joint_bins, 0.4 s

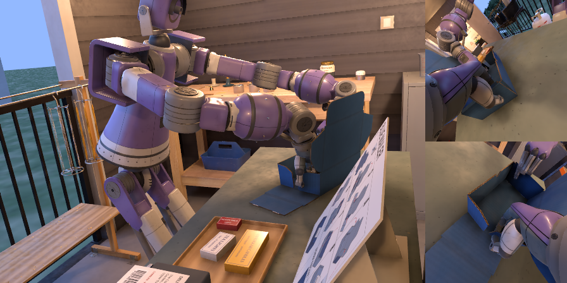R joints 94 32 -88 71 93 -61 -39, 547 -120 16, -8 -25 -96, 26 93 -26, 0, tips 18 33 108, 20 49 105, 6 45 62, -10 44 56. L joints 93 17 -78 28 126 -84 -115, 581 95 43, 8 -25 -96, 40 89 -20, 3, tips 17 -31 125, 17 -52 123, 7 -47 62, -10 -43 56. Torso joints 469. Base. Camera 763 -1093 468, -43 86 -28, 90 41 -11

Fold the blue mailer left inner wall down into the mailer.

129 128 128 128 128 127 128 0 128 128 128 128 128 128 128 128 128 128 128 128 133 123 113 116 140 124 119 0 126 135 132 126 121 132 128 128 128 128 128 128 127 128 128 128
